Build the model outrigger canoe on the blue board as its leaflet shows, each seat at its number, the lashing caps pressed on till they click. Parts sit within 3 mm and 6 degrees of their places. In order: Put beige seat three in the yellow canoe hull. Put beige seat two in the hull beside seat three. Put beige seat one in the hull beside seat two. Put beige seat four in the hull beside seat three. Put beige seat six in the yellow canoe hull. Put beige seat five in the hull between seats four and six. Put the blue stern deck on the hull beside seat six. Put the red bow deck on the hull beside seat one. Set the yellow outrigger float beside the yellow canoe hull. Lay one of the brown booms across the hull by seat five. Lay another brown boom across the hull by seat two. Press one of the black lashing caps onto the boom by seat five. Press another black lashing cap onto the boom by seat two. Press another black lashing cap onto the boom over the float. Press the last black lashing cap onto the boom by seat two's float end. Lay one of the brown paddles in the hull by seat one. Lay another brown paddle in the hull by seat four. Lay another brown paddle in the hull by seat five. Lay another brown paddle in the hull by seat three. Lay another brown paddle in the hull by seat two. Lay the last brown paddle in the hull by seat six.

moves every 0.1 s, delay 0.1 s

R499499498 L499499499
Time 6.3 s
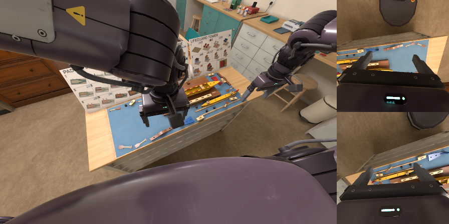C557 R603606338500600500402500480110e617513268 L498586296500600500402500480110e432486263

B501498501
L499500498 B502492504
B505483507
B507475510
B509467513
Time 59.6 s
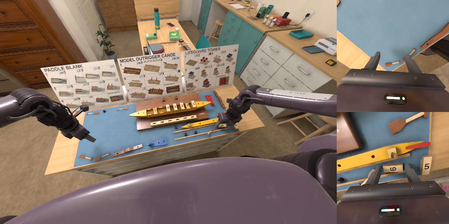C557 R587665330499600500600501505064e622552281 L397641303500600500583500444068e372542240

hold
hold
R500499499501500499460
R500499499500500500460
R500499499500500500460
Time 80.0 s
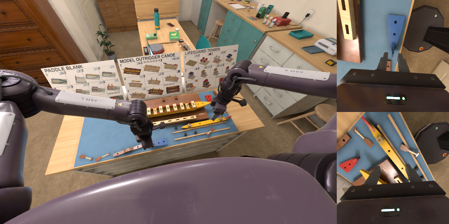C557 R567642339500600500468500405068e616545290 L474655299500600500530500404026e410548292

R497498499 L499499500
hold
hold
hold
L499508498
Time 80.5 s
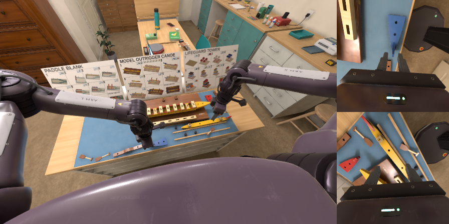C557 R567642339500600500468500405068e616545291 L474655299500600500530500404026e410548292

L499517497
L499520497
L499518498
L500514499
L500509499
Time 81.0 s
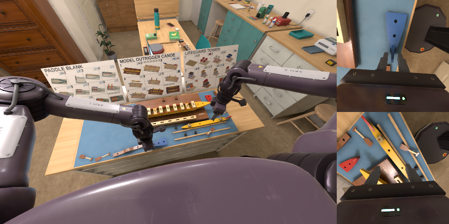C557 R567642339500600500468500405068e616545291 L474664299500600500530500404026e412554293

hold
hold
hold
L499500499500500500474
hold
hold
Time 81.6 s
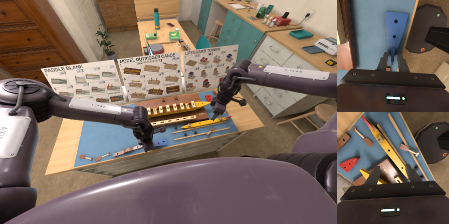C557 R567642339500600500468500405068e616545291 L474665299500600500530500404024e412555293

hold
hold
hold
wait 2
L496485503500501500500
L492470508
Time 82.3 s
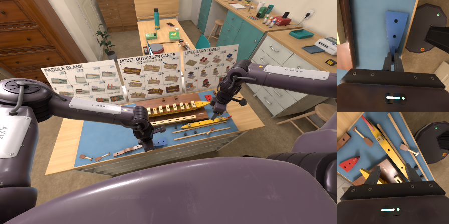C557 R567642339500600500468500405068e616545291 L473663299500600500529500404007e411553292

L483467518500502500500
L474472527500503500500
L468476534500503500500
L466479536500503500500
L466481536500503500500e490483491
